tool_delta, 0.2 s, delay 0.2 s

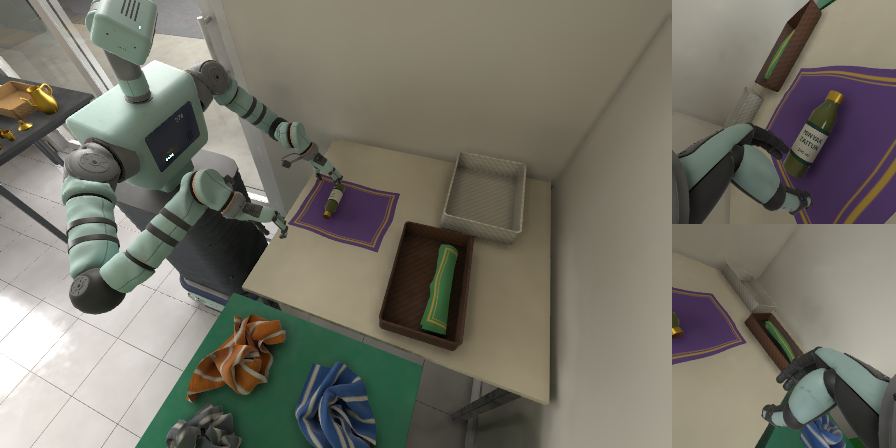R -200 635 470, 14 99 -3, 98 -14 -17, 31, tips 13 17 104, 17 61 106, 3 61 105. L -78 773 786, 9 98 15, -89 1 46, 53, tips 13 -6 104, 18 -72 106, 4 -72 105. Base. Camera 838, -5 79 61, 100 7 0

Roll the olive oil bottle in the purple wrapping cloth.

R500500500500500500501t500500500i500500500m500499500 L469543513503520505501t500500500i500500500m500500500
